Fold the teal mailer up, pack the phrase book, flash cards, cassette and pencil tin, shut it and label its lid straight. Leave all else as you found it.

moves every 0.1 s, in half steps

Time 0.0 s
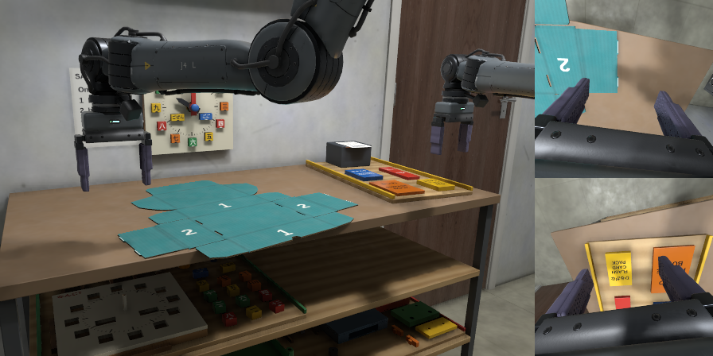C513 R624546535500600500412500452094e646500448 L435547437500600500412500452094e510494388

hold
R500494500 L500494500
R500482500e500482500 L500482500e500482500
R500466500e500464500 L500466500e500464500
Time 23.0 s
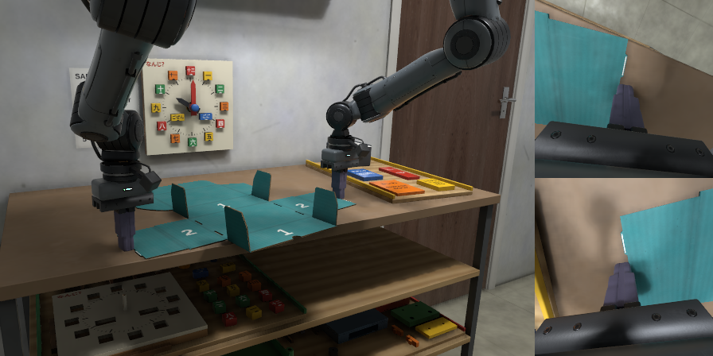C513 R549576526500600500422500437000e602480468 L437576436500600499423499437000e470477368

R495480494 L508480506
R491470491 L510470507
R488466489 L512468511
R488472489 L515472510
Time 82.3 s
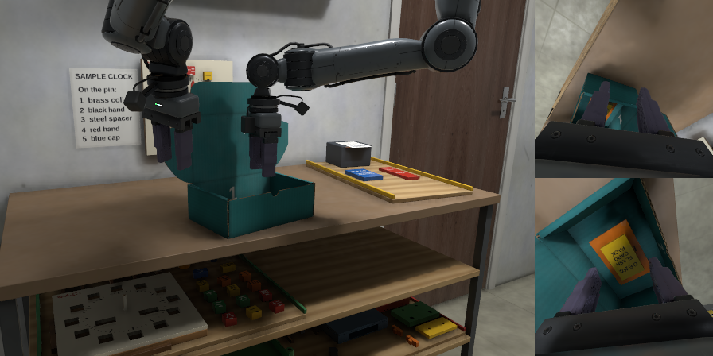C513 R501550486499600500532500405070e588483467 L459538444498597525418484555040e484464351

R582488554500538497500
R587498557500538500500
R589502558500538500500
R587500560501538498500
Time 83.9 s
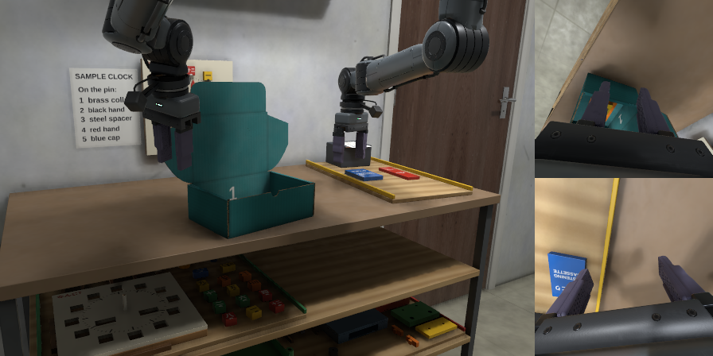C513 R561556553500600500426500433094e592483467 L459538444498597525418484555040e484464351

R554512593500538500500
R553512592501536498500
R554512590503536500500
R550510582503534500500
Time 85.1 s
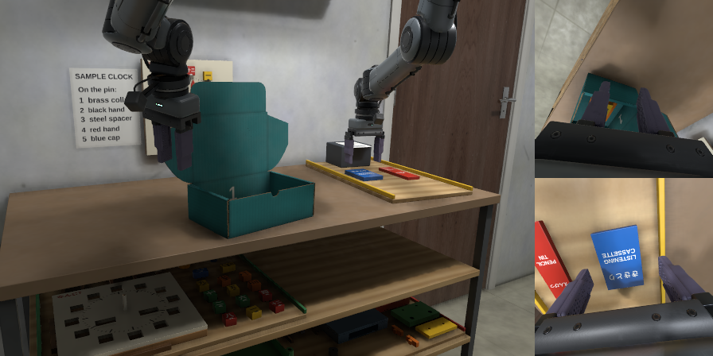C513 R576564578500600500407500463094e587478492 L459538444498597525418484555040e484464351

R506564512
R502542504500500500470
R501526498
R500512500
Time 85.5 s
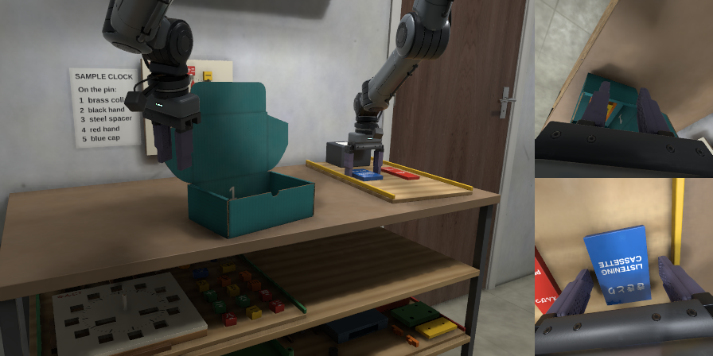C513 R577573579500600500407499463093e586475499 L459538444498597525418484555040e484464351

hold
hold
hold
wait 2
R500500500500502500493
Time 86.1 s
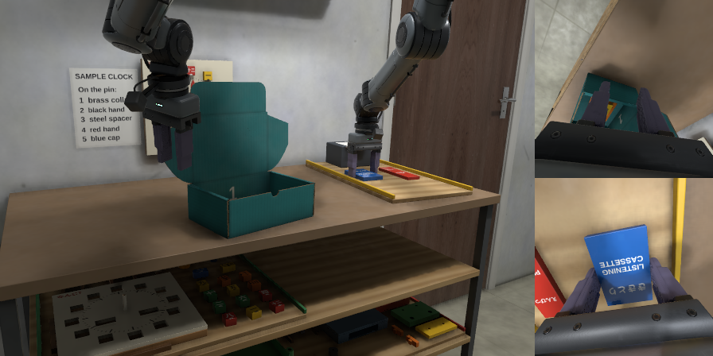C513 R577573579500600500407500463069e586475500 L459538444498597525418484555040e484464351

R500500500500502500504
R500500500500500500500
hold
R498480496500492500500
R494442491500478500500
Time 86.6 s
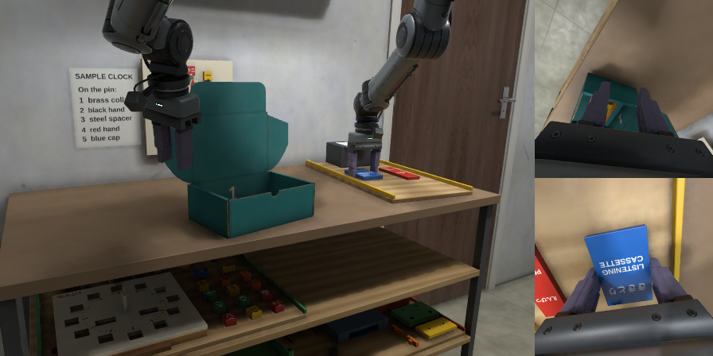C513 R577571579500600500408500461069e587476498 L459538444498597525418484555040e484464351

R490418483500468500500
R486418475500464500500
R478436462500464500500
R468458445500464500500
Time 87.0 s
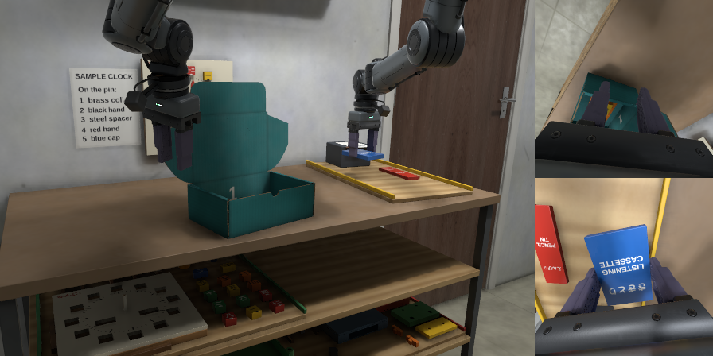C513 R573555573500600501420500439069e589480486 L459538444498597525418484555040e484464351

R460478429498464499500
R455490421498464499500
R452496419499464502500
R453496417499464502500
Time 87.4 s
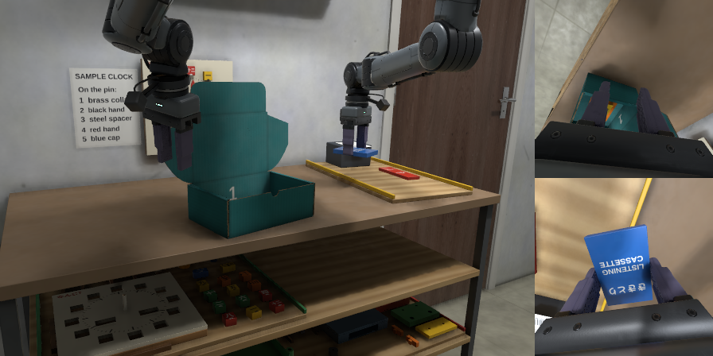C513 R564551557500600500440500420069e592483472 L459538444498597525418484555040e484464351

R453496417500464500500
R452496419500466500500
R452496419499466502500
R452496419499464502500
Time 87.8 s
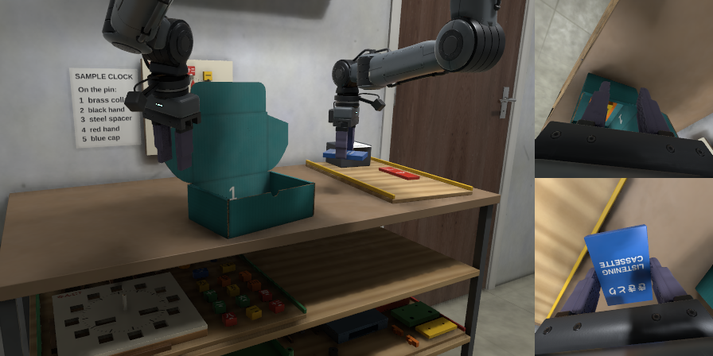C513 R553550539500600500463500407069e596483460 L459538444498597525418484555040e484464351

R453496417500464500500
R453496417500464500500
R451496421498464499500
R447496423497466500500
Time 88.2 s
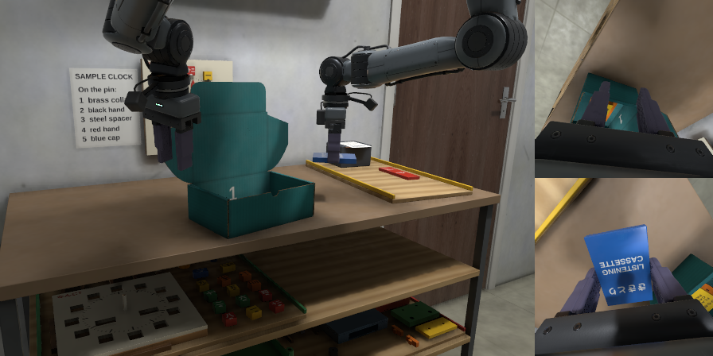C513 R543549520501600500491500400069e603482455 L459538444498597525418484555040e484464351

R443498428499466502500
R438500431500464500500
R433500440500464500500
R426500445499466502500
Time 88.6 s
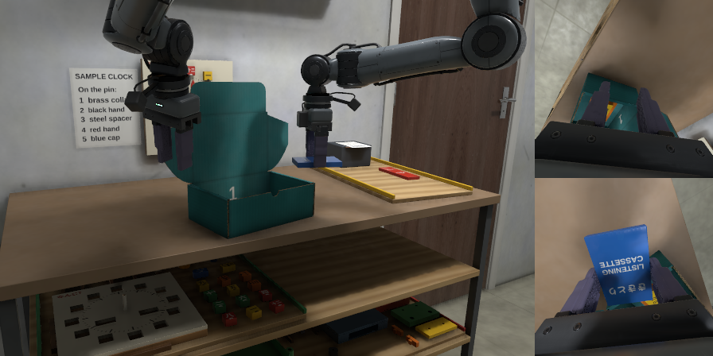C513 R529549505501600500518500402069e605482458 L459538444498597525418484555040e484464351

R422500447499466502500
R420502447500464500500
R420502450500464500500
R419502452499466502500
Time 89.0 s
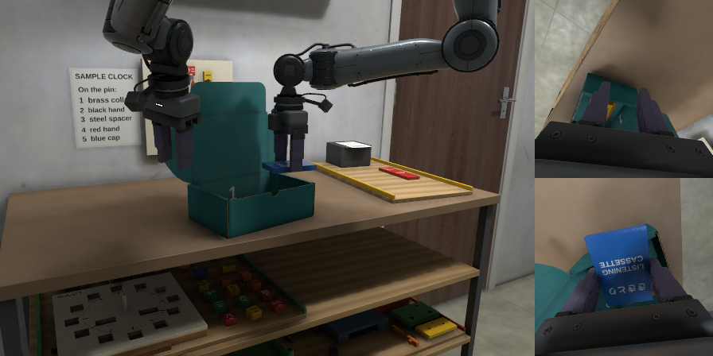C513 R512550494500600501543500410069e596483465 L459538444498597525418484555040e484464351

R418500449499466502500
R418500449500464500500
R439500461500472500500
R471500482
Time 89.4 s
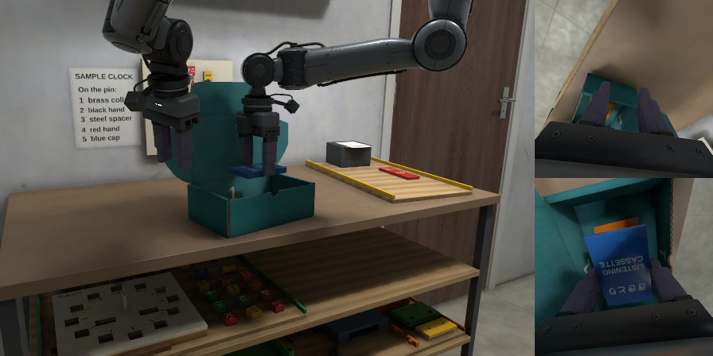C513 R495550484500600501564500423069e583482469 L459538444497597525418484555040e484464351

hold
hold
hold
R499534502
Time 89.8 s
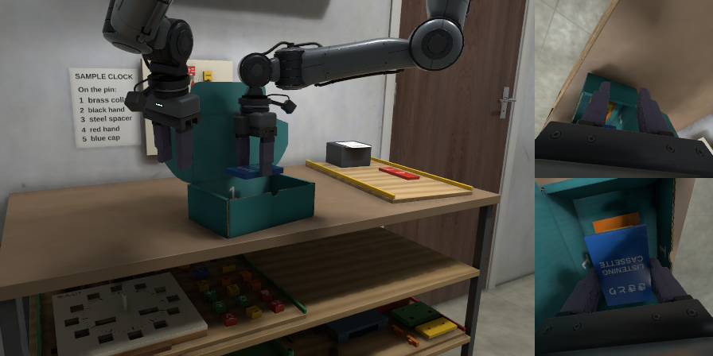C513 R495550483500600500565500424069e582482469 L459538444498597525418484555040e484464351

R498566503
R498576506500498500500e484498516
R498568503
R500550500
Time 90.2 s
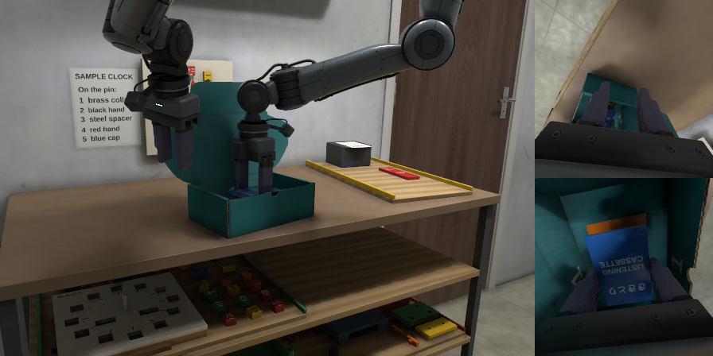C513 R494565484500600500565500424069e579482473 L459538444498597525418484555040e484464351

R500530500500502500513
R500514500
R498506499
hold
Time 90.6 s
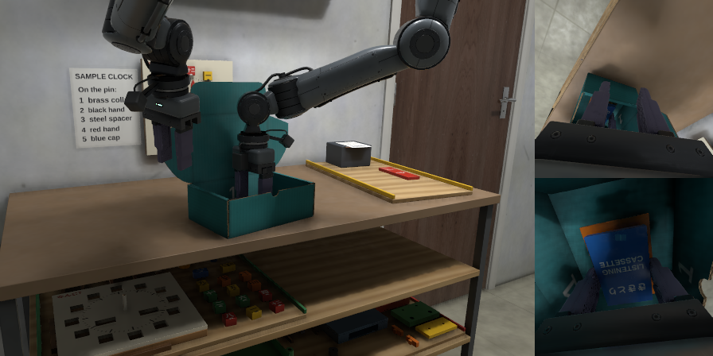C513 R494570484500600500565500424077e577481474 L459538444498597525418484555040e484464351

R500500500
hold
hold
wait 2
R502456497500512500500
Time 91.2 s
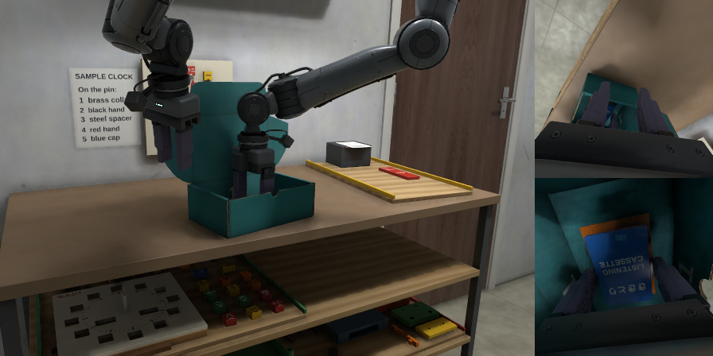C513 R494569484501600500564500423082e577481474 L459538444498597525418484555040e484464351

R509412494500528500500
R520406500500534500500
R533422512500534500487
R556452532500534500500
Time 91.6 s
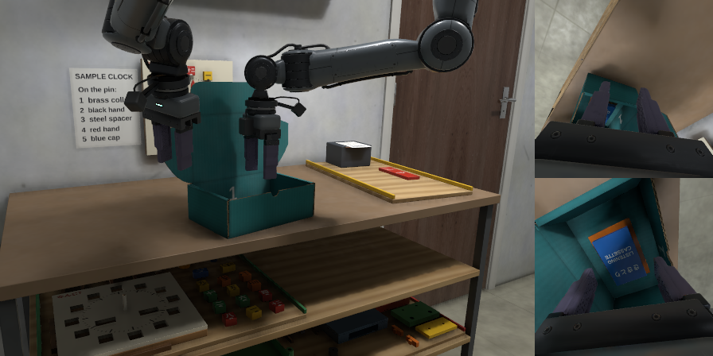C513 R499550485499600500543500410082e586483467 L459538444498597525418484555040e484464351

R578482549501534498500
R590498557501534498500
R589500558500534500500
R586500559500534500500
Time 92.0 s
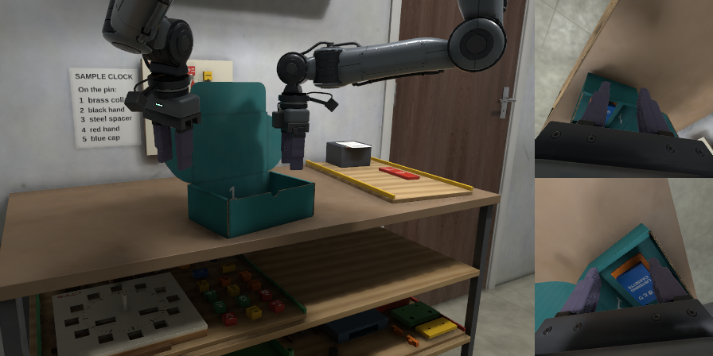C513 R518549497499600500518500402069e599483462 L459538444498597525418484555040e484464351

R586502559500532500500
R585504563501532498500
R581504565501534498500
R575504571500534500500
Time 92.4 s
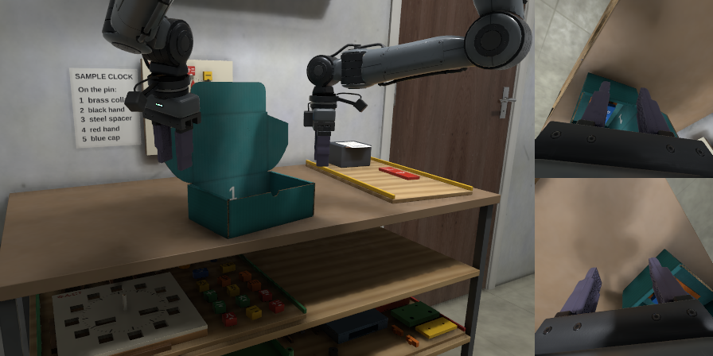C513 R537549511500600500493500400069e606481455 L459538444498597525418484555040e484464351

R573506574500532500500
R573510574501532498500
R571510576501532498500
R570510577500532500500
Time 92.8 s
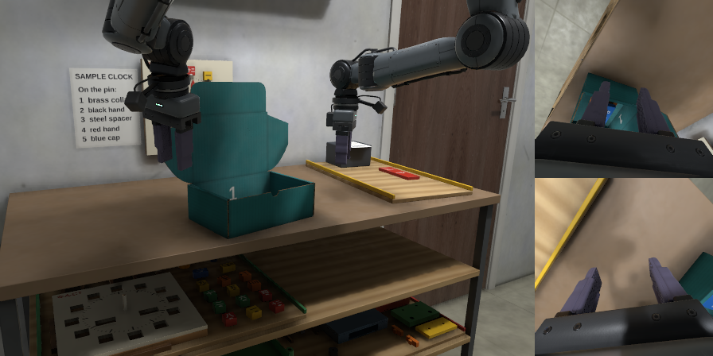C513 R553552528500600500468499405069e601482452 L459538444498597525418484555040e484464351

R569510579500532500500
R569508579501532498500
R570508577501532498500
R570510577501534498500
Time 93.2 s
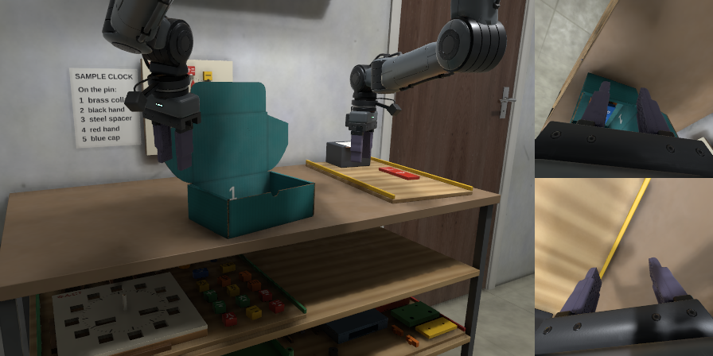C513 R568554545500600499446499416069e595483459 L459538444498597525418484555040e484464351

R570510577501534498500
R570508577501532498500
R570508577500532500500
R570508577500532500500
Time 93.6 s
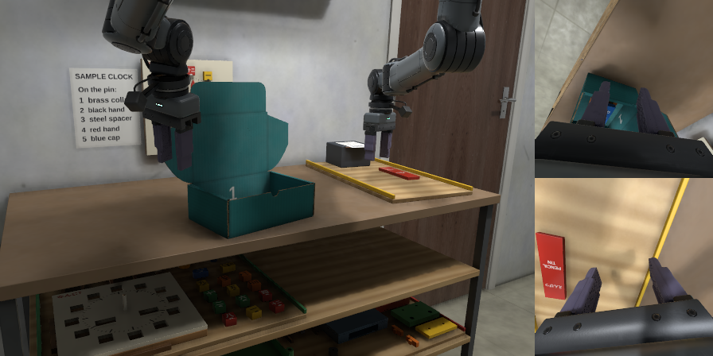C513 R584556562500600499427499432069e593483472 L459538444498597525418484555040e484464351

R570508577501532498500
R570508577501532498500
R570508577501532498500
R570508577500532500500
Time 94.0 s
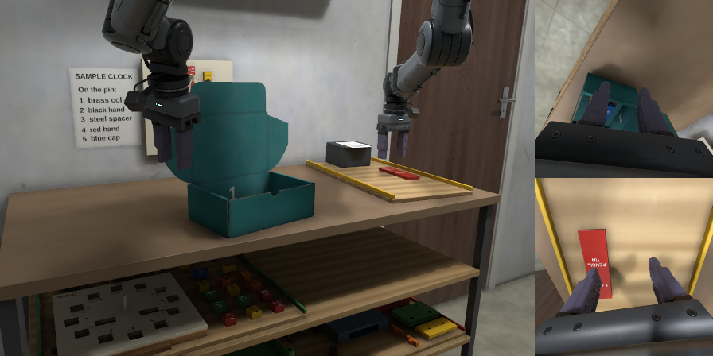C513 R599558579500600499412500452069e595479489 L459538444498597525418484555040e484464351

R567508572502532501500
R540504543503520500500
R512502514
hold
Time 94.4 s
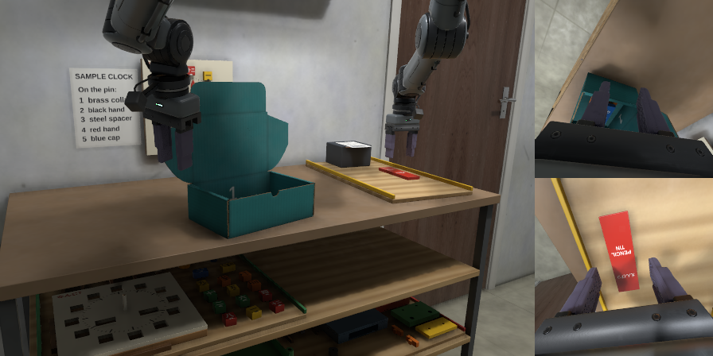C513 R607559587500600500407500463069e597475501 L459538444498597525418484555040e484464351

hold
R502534501
R502566501
R500564500
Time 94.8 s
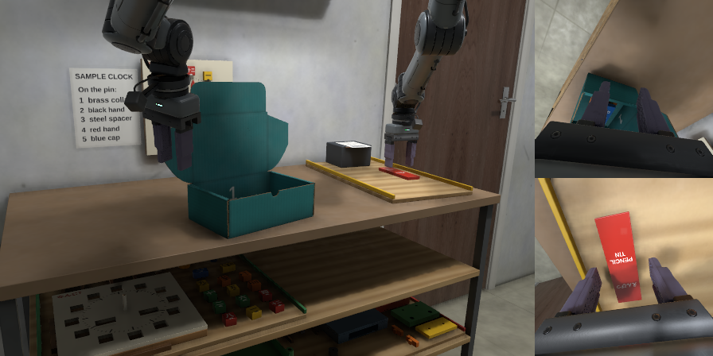C513 R607568587500600500407500463069e598473505 L459538444498597525418484555040e484464351

R499544502500500500470
R500526500
R500512500
hold
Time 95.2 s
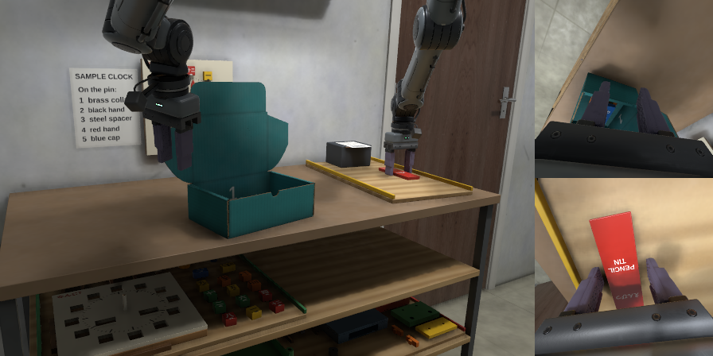C513 R607573587500600500407500463055e598469511 L459538444498597525418484555040e484464351

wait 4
R500500500500500500493
R500500500500500500504
hold
hold
R495464497500490500500
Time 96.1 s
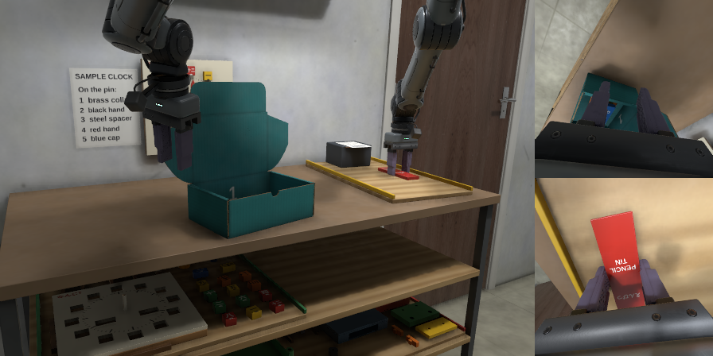C513 R607573587500600500407500463044e598469511 L459538444498597525418484555040e484464351

R491428491500478500500
R485420480500470500500
R473422469500466500500
R458436453500464500500
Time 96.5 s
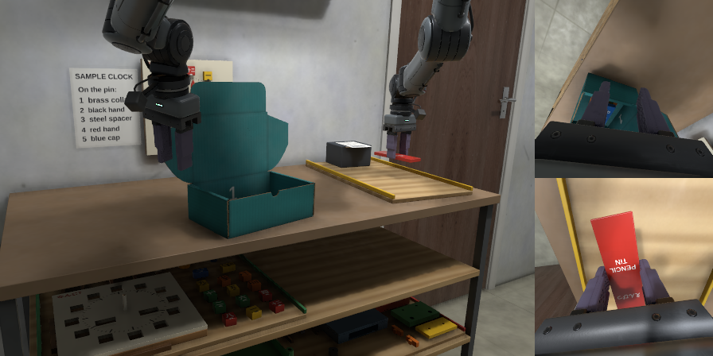C513 R603557583500600501417500445044e597477495 L460538444498597525418484555040e484464351

R442464434497464500500
R431488421497464500500
R425496419500464500500
R424496417500464500500
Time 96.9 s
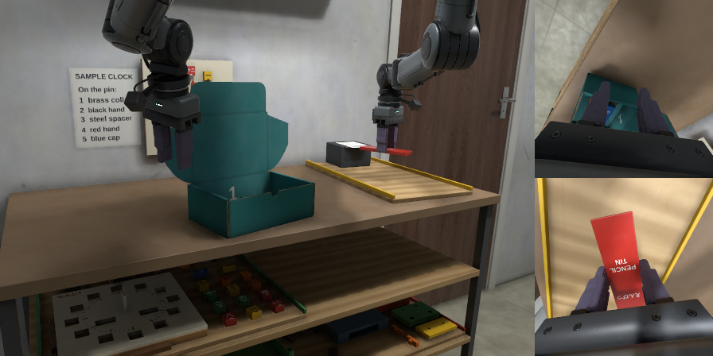C513 R589552567500600500435501424044e594482478 L459538444498597525418484555040e484464351

R426496418499464502500
R426498421499464502500
R426498421500466500500
R425496419500466500500
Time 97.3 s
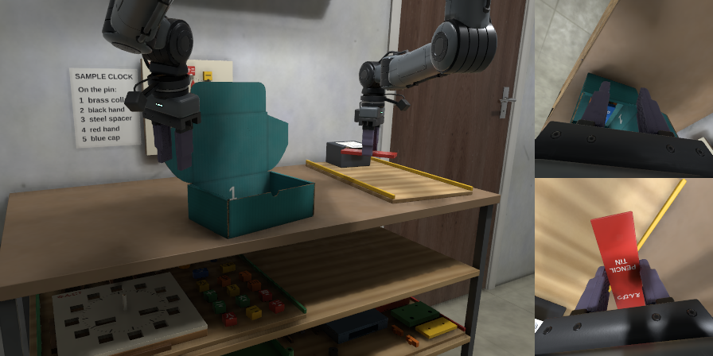C513 R572551549500600500458500409044e595483463 L459538444498597525418484555040e484464351

R426496418499464502500
R426496421499464502500
R426496421500466500500
R426496421500466500500
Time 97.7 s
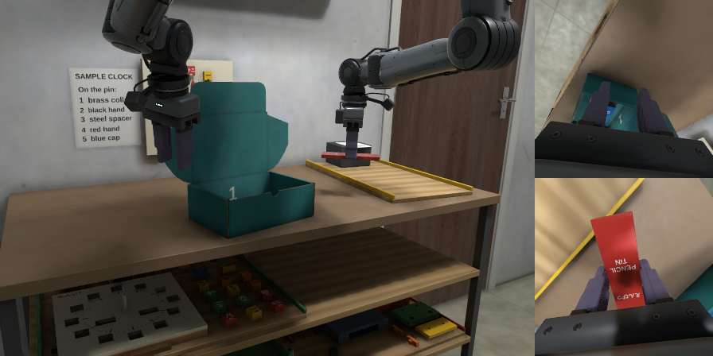C513 R556550531500600501483501401044e600482454 L459538444498597525418484555040e484464351

R428498419499464502500
R425498419499464502500
R423496423500466500500
R421496429498466499500
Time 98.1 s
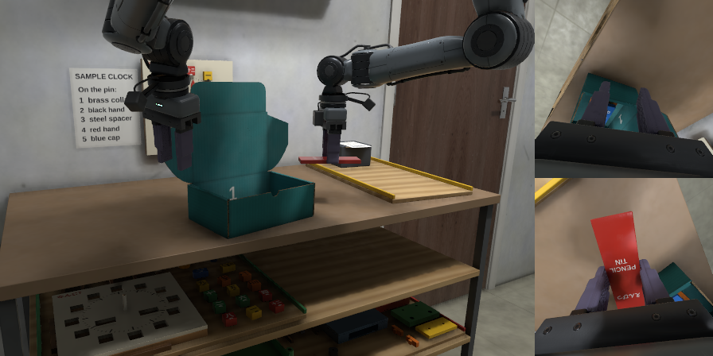C513 R539549513500600501510501401044e606481455 L459538444498597525418484555040e484464351

R417500431497464500500
R412500434499464502500
R409502438500466500500
R407502444500466500500
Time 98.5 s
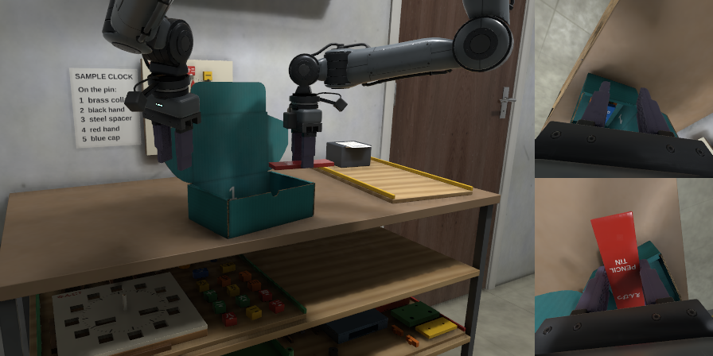C513 R520549499501600500537500407044e601483462 L460538444498597525418484555040e484464351

R405502444499466502500
R406502443499464502500
R406502443500464500500
R424500455500472500500
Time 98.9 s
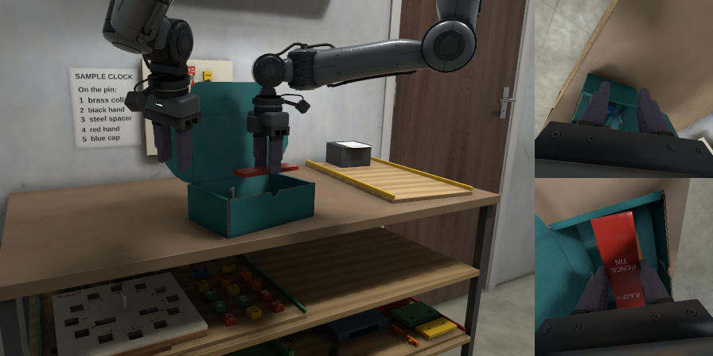C513 R499550486501600500560500420044e586483469 L459538444498597525418484555040e484464351

R462498478
hold
hold
hold
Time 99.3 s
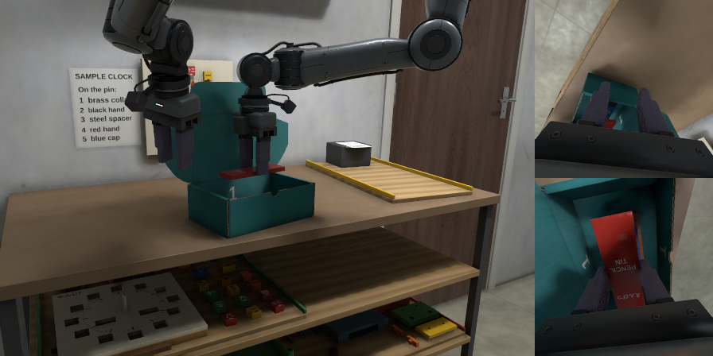C513 R495550483500600500565500424044e582482470 L460538444498597525418484555040e484464351

R499544502e497498508
R498584503
R500578503
R500550503500500503513
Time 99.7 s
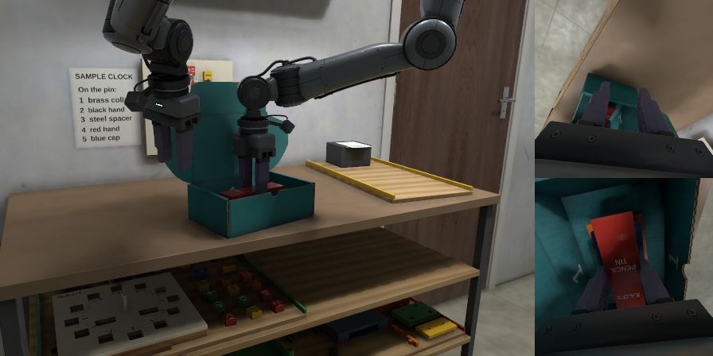C513 R494563484501600500565500424044e579482473 L459538444498597525418484555040e484464351

R500526500
R500510500500500500500
hold
hold
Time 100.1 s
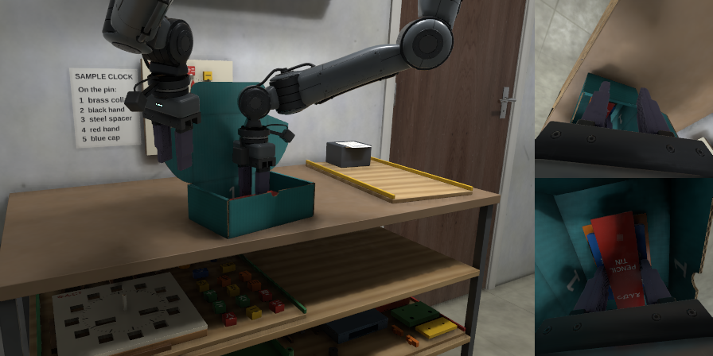C513 R494566484500600500565500424054e579481473 L459538444498597525418484555040e484464351

hold
hold
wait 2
R503460495500500503500
R507420493498500506483
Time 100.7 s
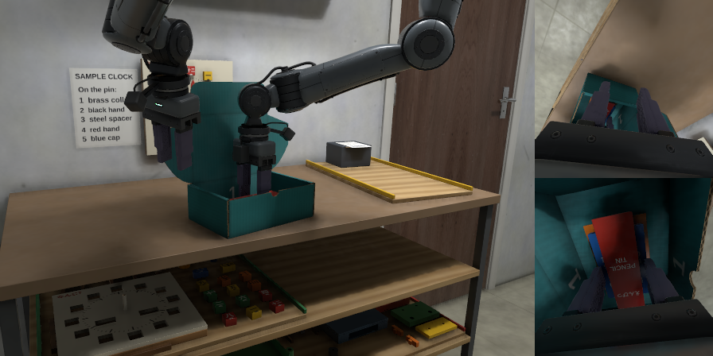C513 R494563483499600500565501424057e580482473 L459538444498597525418484555040e484464351

R522412501497500508500
R535422513499500509500
R555438527499500509500
R571454538499502509500
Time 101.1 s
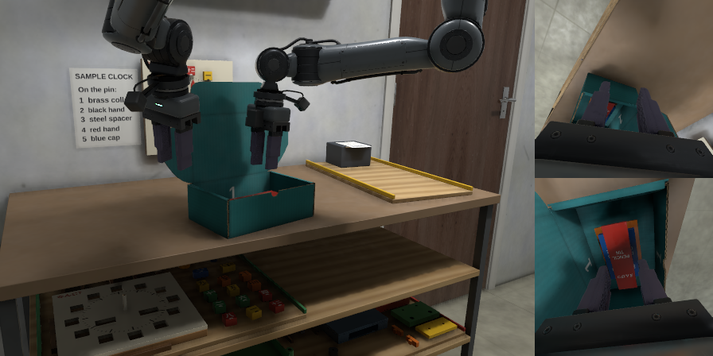C513 R502546486492600499564504424040e592483464 L459538444498597525418484555040e484464351

R576464545499502509500
R575466546500500507500
R573464545500500507500
R569466542500500507500
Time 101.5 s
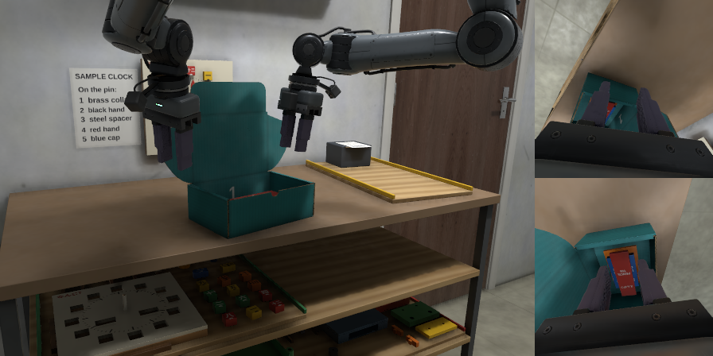C513 R518537496485599498563508423040e601481449 L459538444498597525418484555040e484464351

R544482524
R516496509
hold
R499500502
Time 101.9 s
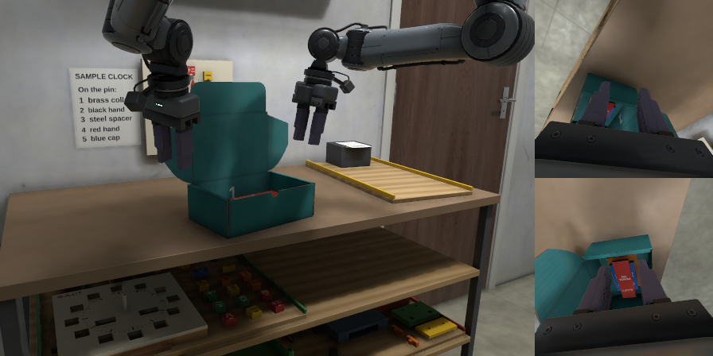C513 R524535499484599498563509423040e600480443 L459538444498597525418484555040e484464351

B500500501
B498498507
B493494519
B489489533
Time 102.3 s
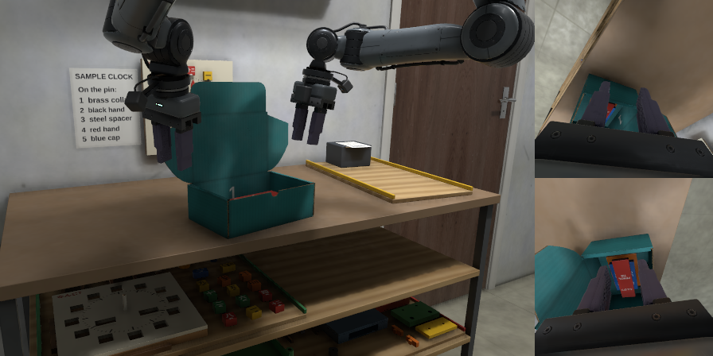C513 R523535498484599498565509425040e601480444 L460538442497597525416484552040e487464349

B485484545
B481481555
B479478564
B477476570
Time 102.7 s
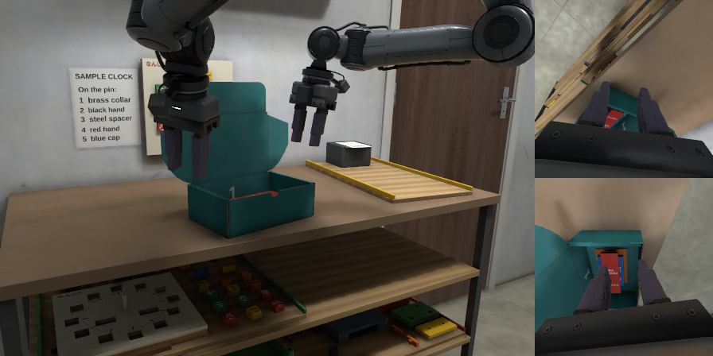C513 R523535491485599495577509436040e608480451 L470538425493597524409484538040e512464338

B476475573
B476474574
B477475572
B478477567
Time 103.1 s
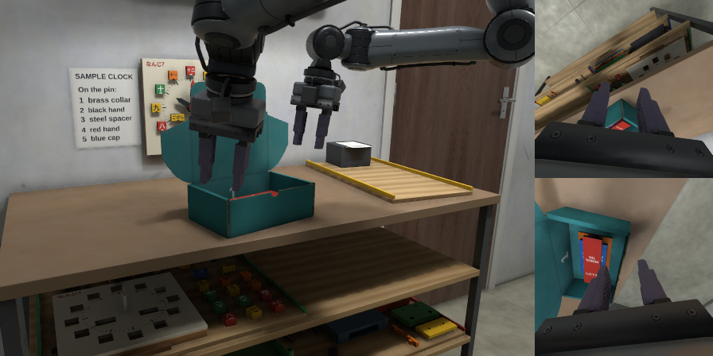C513 R524535482486599492589509455040e616480462 L487538406488597522403484517040e547464330

B480479560
B483483551
B487487540
B491491527
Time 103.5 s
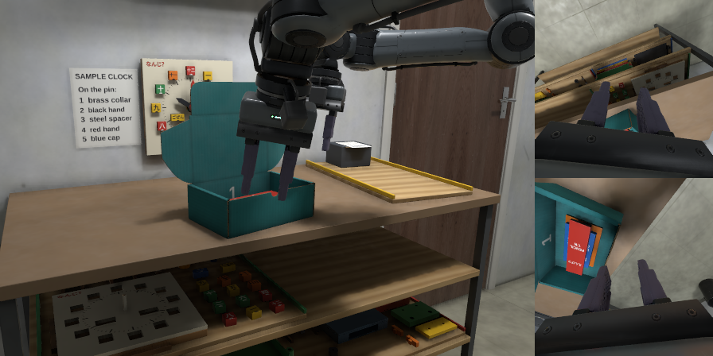C513 R526535476488599490595509470040e620480470 L502538395485597520401484501040e573464329

B496495514
hold
hold
hold
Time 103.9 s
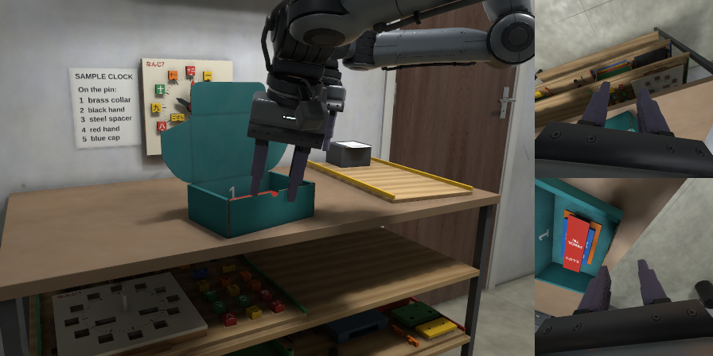C513 R526535475488599489596509472040e620480472 L504538393484597519401484499040e577464330

hold
hold
hold
R500502500 L500502500
R500510500e500510500 L500510500e500510500
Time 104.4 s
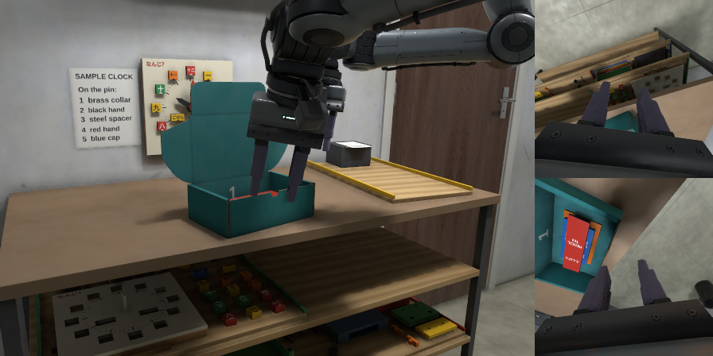C513 R526535475488599489596509472040e620480472 L504538393484597519401484499040e577464330

R500522500e500524500 L500522500e500524500
R500528500e500530497 L500528500e500530500
R500520500e500522497 L500520500e500522500
hold
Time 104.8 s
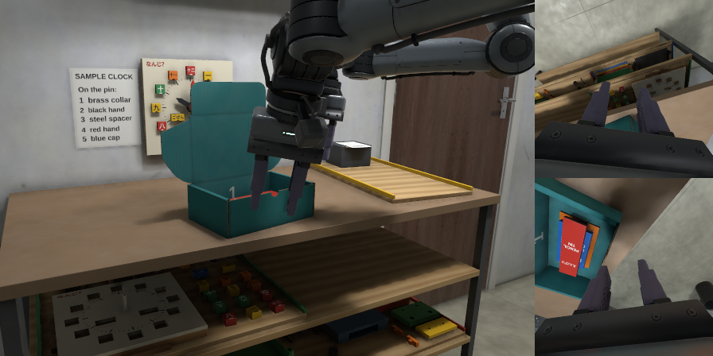C513 R526540475488599489596509472040e620485471 L504543393484597519401484499040e577469330

hold
hold
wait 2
R499502502
R496502509502504504500
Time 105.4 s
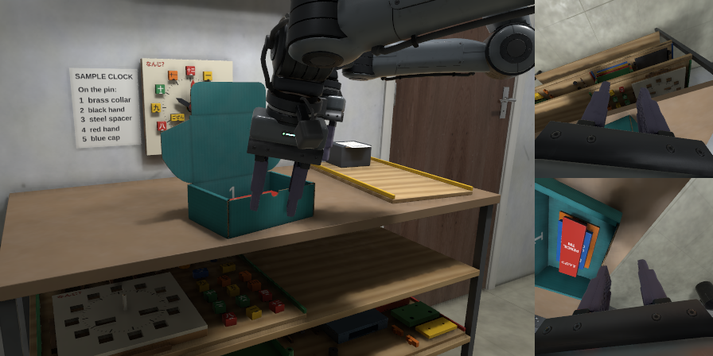C513 R526540475488599489596509472040e620485472 L504543393484597519401484499040e577469330

R491504523501508508500
R487508535501510513500
R484508540501514516500e512502555
R480506549500516520500e513502578
